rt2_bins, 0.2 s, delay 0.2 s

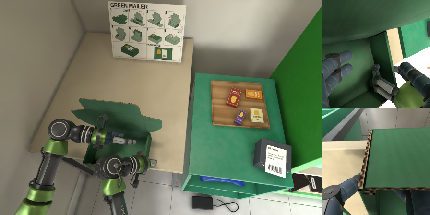R 577 -132 33, 36 -7 -93, -1 100 -8, 4, tips 0 -12 143, 12 10 143, -12 8 145. L 628 -55 130, 23 -63 -74, -33 -77 55, 74, tips 0 47 145, 12 -45 147, -12 -45 147. Base. Camera 383 -251 859, 49 9 -87, 11 -99 -4

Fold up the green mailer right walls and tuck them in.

0 128 127 128 128 128 128 255 128 129 127 128 126 127 128 126 127 128 127 128 128 128 128 104 128 128 128 128 128 128 128 128 128 147 94 139
